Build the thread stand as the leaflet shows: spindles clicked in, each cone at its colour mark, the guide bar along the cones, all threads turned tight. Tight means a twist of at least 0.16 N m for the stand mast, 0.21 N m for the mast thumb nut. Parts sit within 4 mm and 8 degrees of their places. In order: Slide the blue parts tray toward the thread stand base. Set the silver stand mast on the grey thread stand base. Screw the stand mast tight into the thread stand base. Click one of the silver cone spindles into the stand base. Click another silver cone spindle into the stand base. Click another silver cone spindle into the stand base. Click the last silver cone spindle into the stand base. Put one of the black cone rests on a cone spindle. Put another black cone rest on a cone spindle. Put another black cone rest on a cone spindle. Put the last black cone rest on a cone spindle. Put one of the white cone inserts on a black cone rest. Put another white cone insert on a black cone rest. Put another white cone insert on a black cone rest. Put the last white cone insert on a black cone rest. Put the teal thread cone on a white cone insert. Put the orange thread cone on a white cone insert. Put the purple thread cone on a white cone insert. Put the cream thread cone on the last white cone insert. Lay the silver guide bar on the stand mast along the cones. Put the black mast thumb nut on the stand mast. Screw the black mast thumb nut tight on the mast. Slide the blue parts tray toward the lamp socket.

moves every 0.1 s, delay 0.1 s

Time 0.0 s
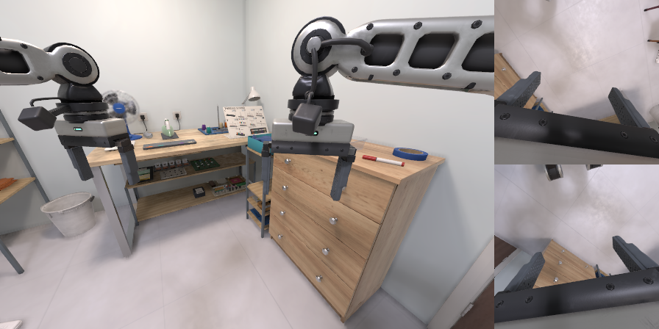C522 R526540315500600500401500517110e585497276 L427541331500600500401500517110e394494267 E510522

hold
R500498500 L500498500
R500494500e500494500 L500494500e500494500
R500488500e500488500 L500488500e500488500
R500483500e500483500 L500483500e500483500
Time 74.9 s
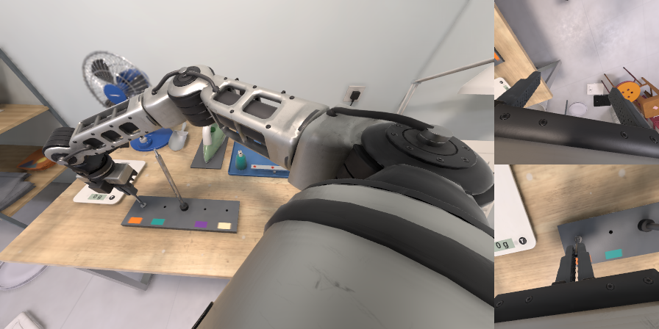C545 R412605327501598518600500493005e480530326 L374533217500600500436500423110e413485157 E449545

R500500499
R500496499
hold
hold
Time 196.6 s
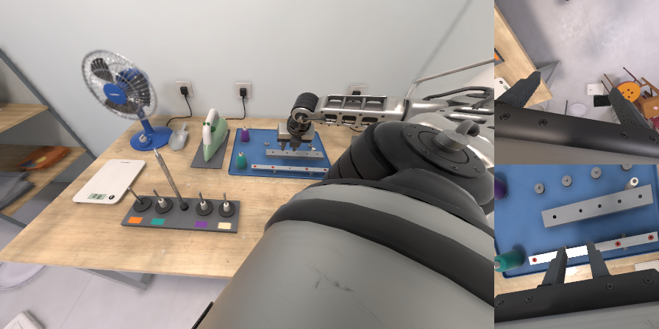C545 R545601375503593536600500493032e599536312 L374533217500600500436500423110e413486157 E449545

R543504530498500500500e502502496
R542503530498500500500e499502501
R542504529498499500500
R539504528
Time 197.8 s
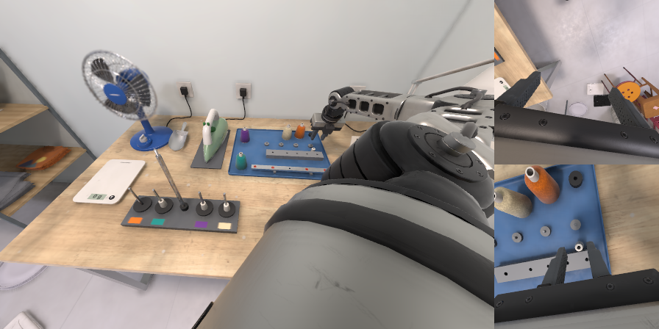C545 R580608400502595531600500493032e597537315 L374533217500600500436500423110e413486157 E449545

hold
Re500494501
Re499489504
Re498488505
R500500500e499488502
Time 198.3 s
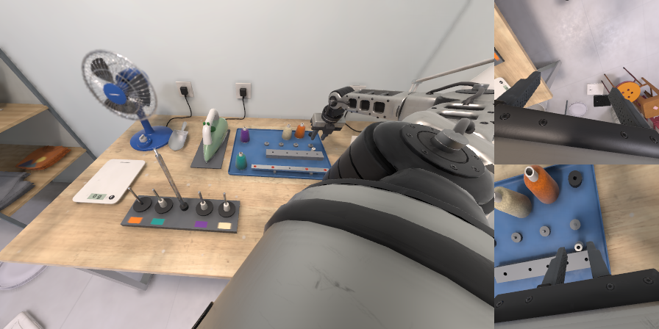C545 R580608400502595531600500493032e597534316 L374533217500600500436500423110e413486157 E449545

Re499488503
hold
hold
hold
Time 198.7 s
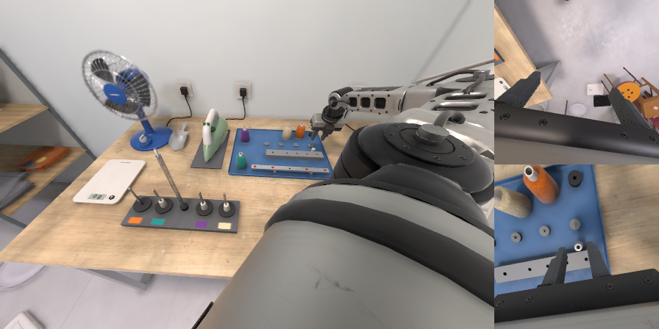C545 R580608400502595531600500493032e596530317 L374533217500600500436500423110e413486157 E449545

hold
R500510500
R500520500
R500525500
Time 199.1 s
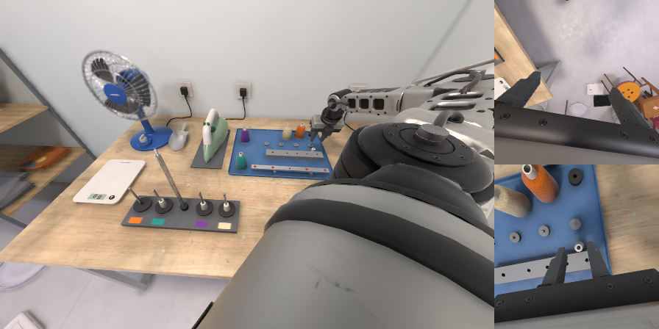C545 R580612400502595531600500493032e595531319 L374533217500600500436500423110e413486157 E449545

R500527500
R500525500
R500520500
R500511500
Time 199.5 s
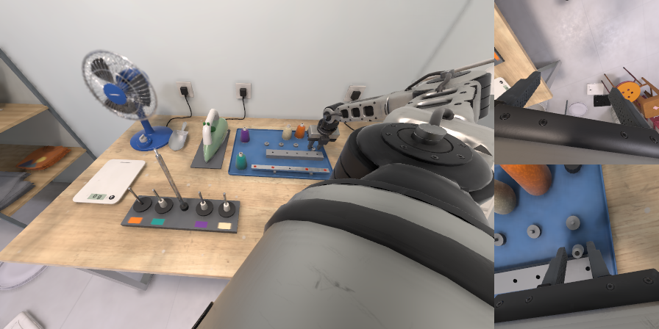C545 R580622400502595531600500493032e592531323 L374533217500600500436500423110e413486157 E449545

hold
hold
R500500500500500499468
hold
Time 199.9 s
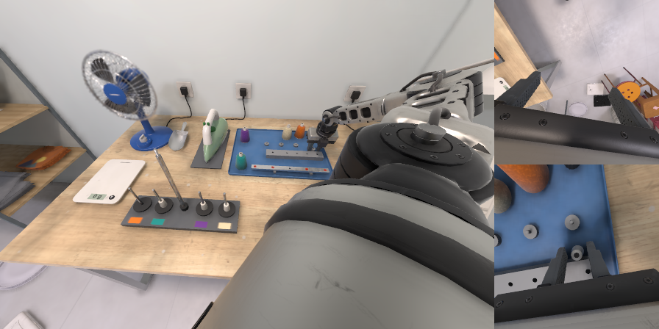C545 R580624400502595531600500493031e591531324 L374533217500600500436500423110e413486157 E449545

R499500500500500500500
hold
R500500500
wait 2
R497490500
R492479501500501500500
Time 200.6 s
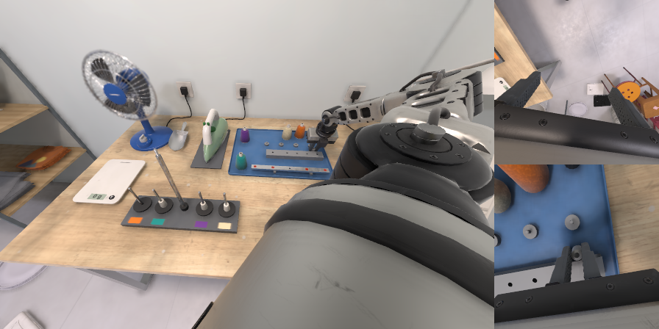C545 R580624400502595531600500493017e591531324 L374533217500600500436500423110e413486157 E449545

R480476501500503500500
R467477503500505500500
R458477504500506500500
R454477504500506500500
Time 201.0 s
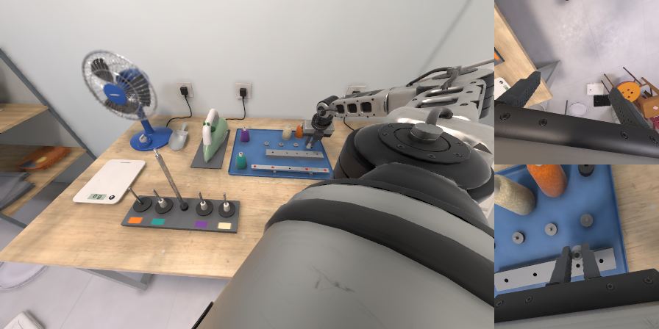C545 R571614400504595531599500489017e592530323 L374533217500600500436500423110e413486157 E449545

R453478501500506500500
R452480497500507500500
R451483493500507500500
R451486489500507500500
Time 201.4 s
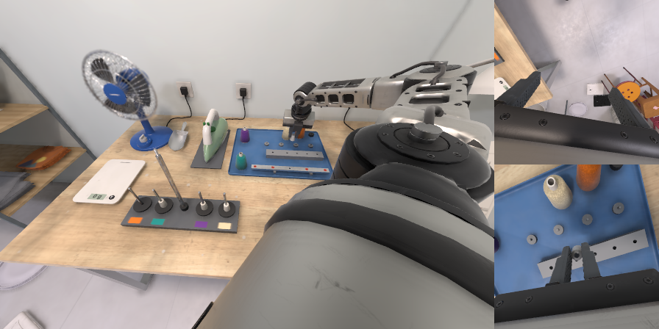C545 R551604401507595531598500479017e587530328 L374533217500600500436500423110e413486157 E449545

R451489485500507500500
R452492481499508501500
R452494479499508501500
R452494479500507500500
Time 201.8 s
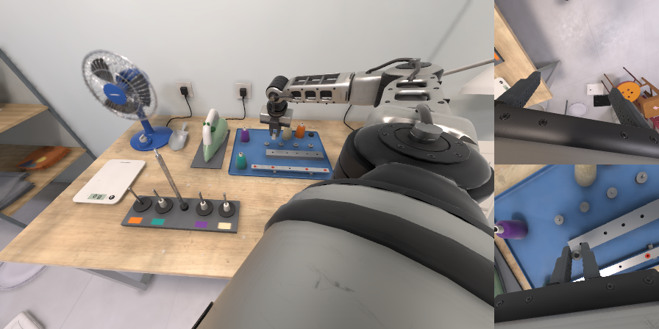C545 R529599394510595529595500468017e579530335 L374533217500600500436500423110e413486157 E449545

R452494479500507500500e469498518 Le500500500
R452494479500508500500e466496518
R452494479500508500500e463497516
R453495478499507500500e460498514
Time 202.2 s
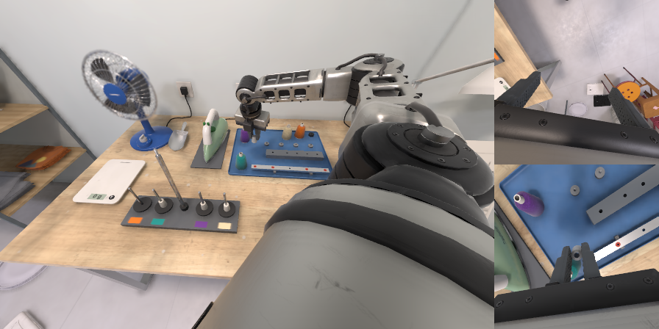C545 R507596385513595528591500458017e566530343 L374533217500600500436500423110e413486157 E449545

R453494479499507500500
R452494479500508500500
R452495479500508500500
R452494479500507500500
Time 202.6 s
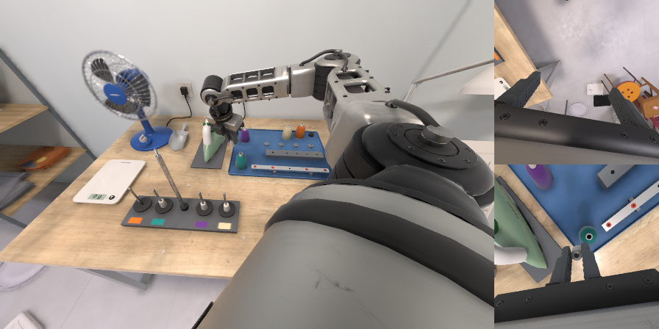C545 R486594376517595526585500447017e547529348 L374533217500600500436500423110e413486157 E449545

R452494479500507501500
R452494478500507501500
R453495477500507500500e451498494
R454496476500507500500e451498490
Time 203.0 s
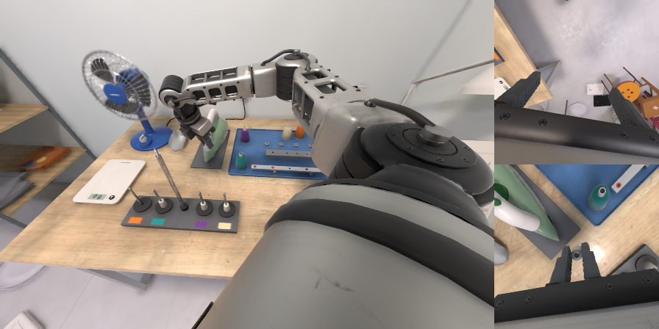C545 R465591367519595524579500438017e526529349 L374533217500600500436500423110e413486157 E449545

R455498473500506500500e453500487
R456499471500505500500e454501483
R458501469501504501500
R460502466501504501500
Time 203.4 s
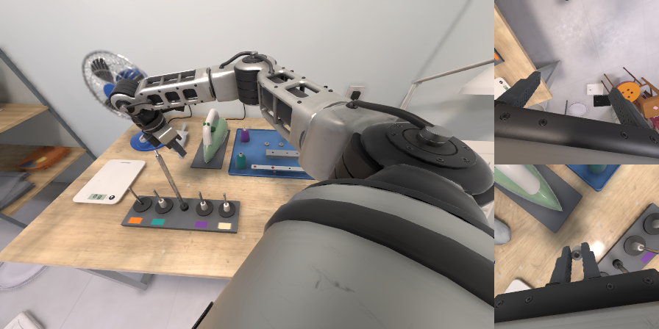C545 R445590355522595522572499431017e504529343 L374533217500600500436500423110e413486157 E449545

R461504464500503500500
R461504464500503500500
R462504466500503501500
R465504468500502501500
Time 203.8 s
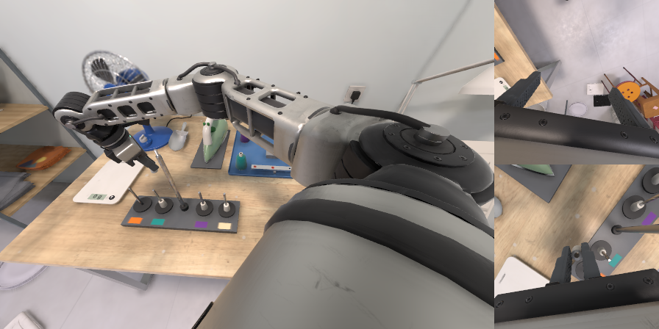C545 R427592339523595521568500427017e486531331 L374533217500600500436500423110e413486157 E449545

R473503474500502500500
R481502482
R490501491
R497500498500500501500
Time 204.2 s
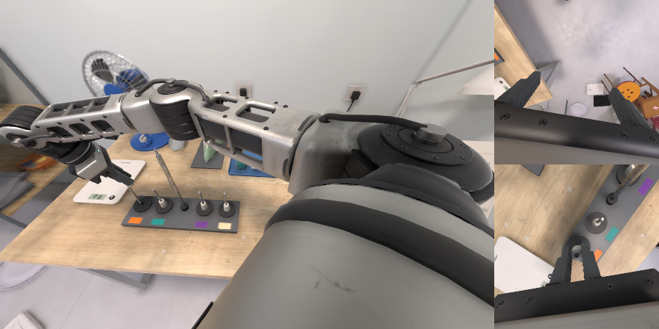C545 R415593328524595520566499425017e474533317 L374533217500600500436500423110e413486157 E449545

hold
hold
R500503500
R500507500
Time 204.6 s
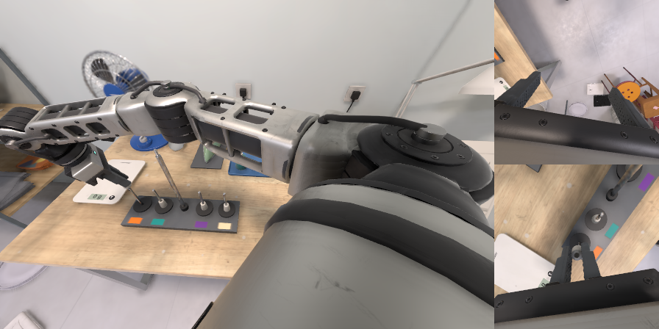C545 R414593327523595520566500425017e473533317 L374533217500600500436500423110e413486157 E449545

R499509500
R499508500
hold
R500501500
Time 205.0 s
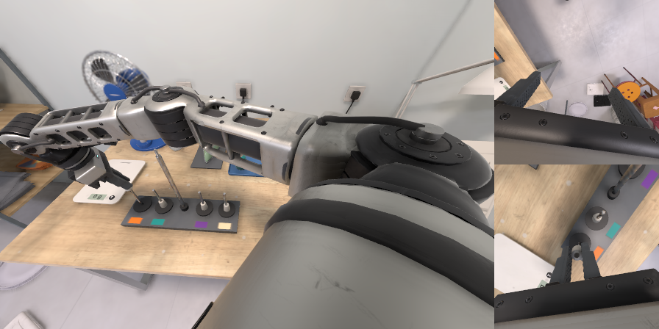C545 R414596327523595520566500425017e473535316 L374533217500600500436500423110e413486157 E449545

hold
hold
R500509500
R500519500
R500526500
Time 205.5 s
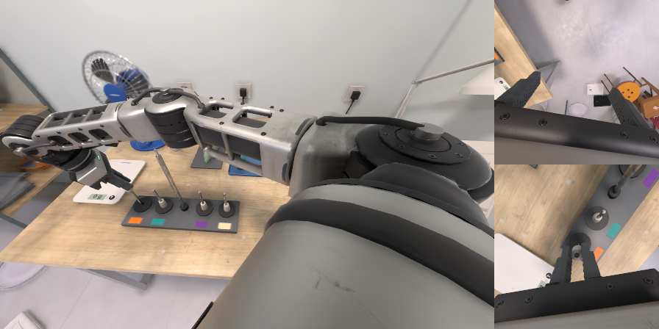C545 R414598328523595520566500425017e473536316 L374533217500600500436500423110e413486157 E449545

R500529500
R500530500
R500528500
R500523500
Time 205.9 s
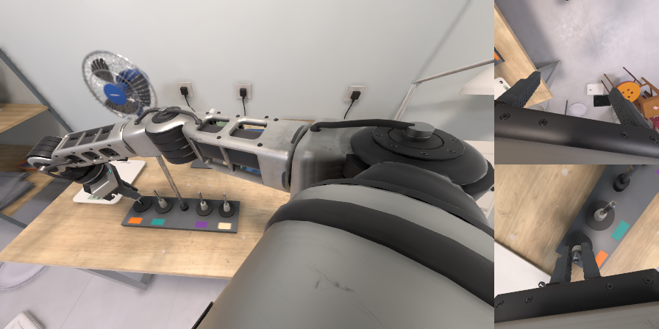C545 R414610327523595520566500425017e471543312 L374533217500600500436500423110e413486157 E449545

R500517500
R500509500
hold
hold
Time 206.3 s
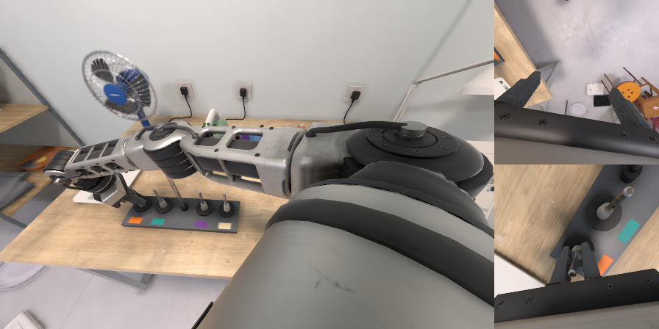C545 R414618327523595520566500425017e470547308 L374533217500600500436500423110e413486157 E449545

hold
R500500500500500500512
hold
hold
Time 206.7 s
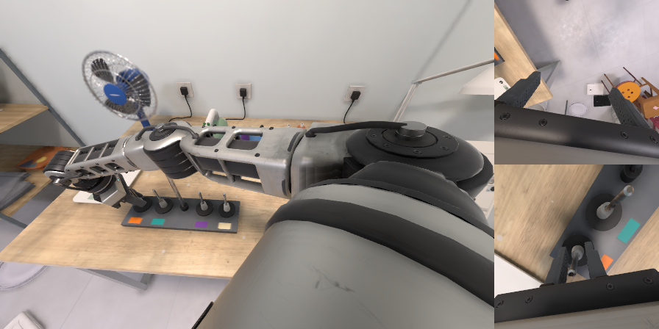C545 R414618327523595520566500425029e471547308 L374533217500600500436500423110e413486157 E449545

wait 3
R503490503
R508478506
R516469510500499500500
R524464513
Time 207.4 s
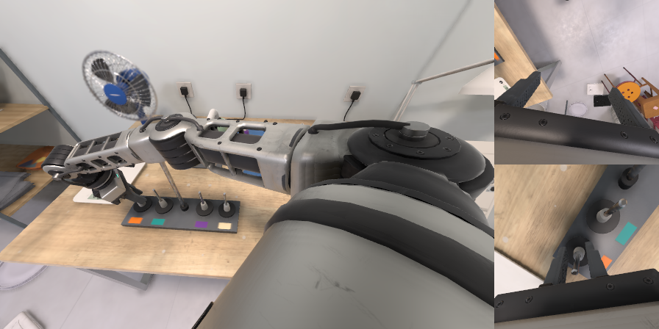C545 R416613329523595520566500425029e473544314 L374533217500600500436500423110e413486157 E449545

R529463517500498499500
R532466519
R535473521499498500500
R539480523499498500500
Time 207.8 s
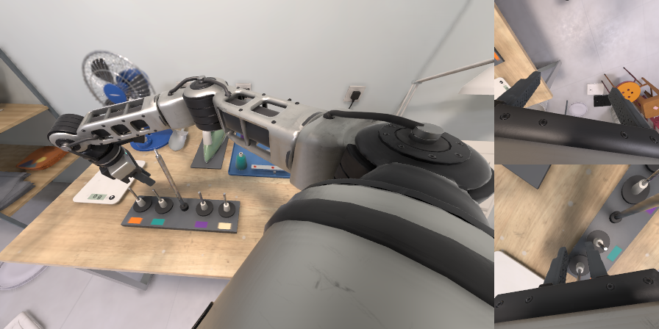C545 R428598336523595522568501426029e486534331 L374533217500600500436500423110e413486157 E449545

R542489525500498499500
R543496526500498499500
R543501526499498499500
R543503526499498499500
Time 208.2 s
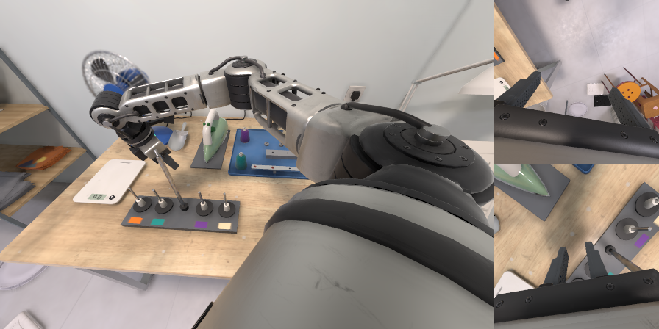C545 R446592346522595522570501429029e505531343 L374533217500600500436500423110e413486157 E449545

R543504526500498500500
R543504526500498500500
R543506526
R543508526500499499500
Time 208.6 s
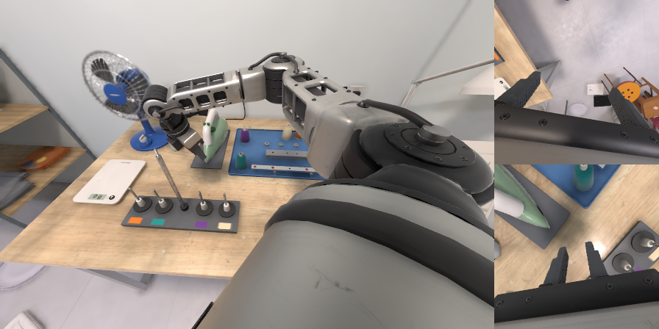C545 R465594358521595522573500431029e525531349 L374533217500600500436500423110e413486157 E449545

R542511525500498499500e539498501
R541513525500498500500
R539515524
R536517521500499500500
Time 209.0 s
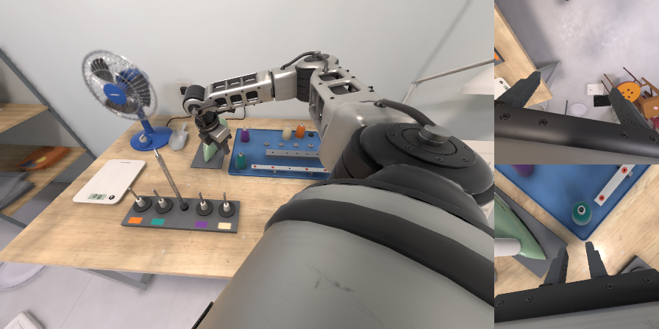C545 R483598369521595523574500433029e542530349 L374533217500600500436500423110e413486157 E449545

R527515516
R519511511
R509505506
R503502502
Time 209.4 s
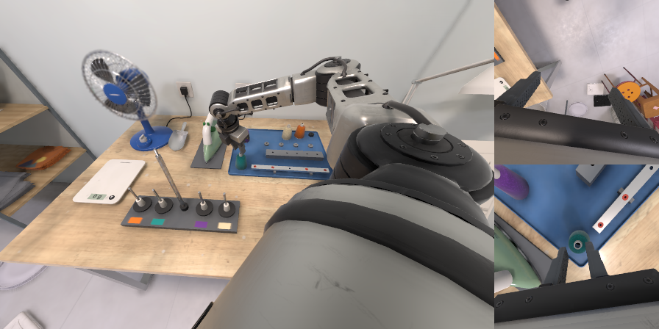C545 R496604376520595523575500434029e552532347 L374533217500600500436500423110e413486157 E449545

hold
hold
R499505499
R498510498
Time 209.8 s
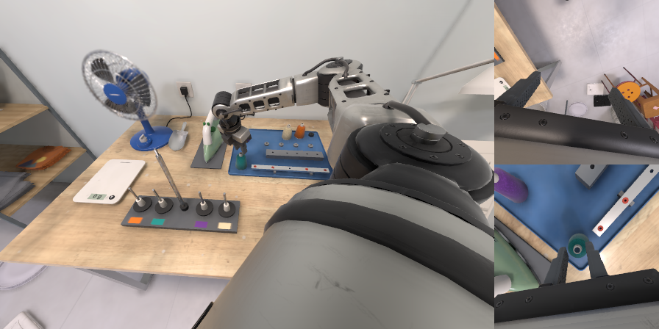C545 R497605377520595523575500434029e553532347 L374533217500600500436500423110e413486157 E449545

R498513499
R499512500
R500507500
R500502499
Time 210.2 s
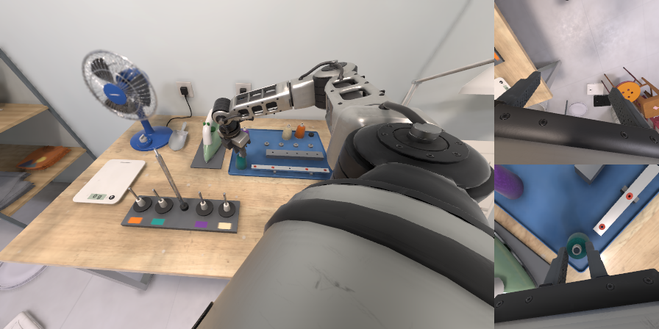C545 R496610376521595523575500434029e551534348 L374533217500600500436500423110e413486157 E449545

hold
R500500500500500500471
hold
hold
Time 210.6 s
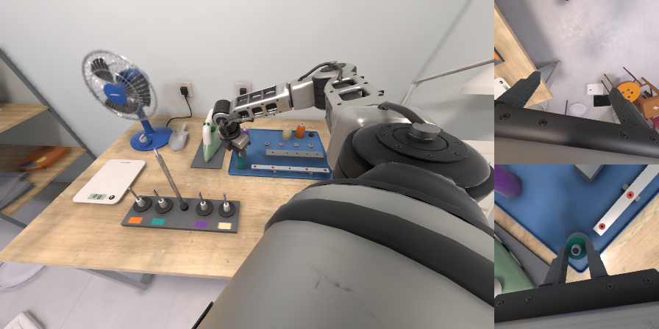C545 R496611376520595523575500434024e551534348 L374533217500600500436500423110e413486157 E449545

hold
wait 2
R499489500
R497477499
R489473494500498500500
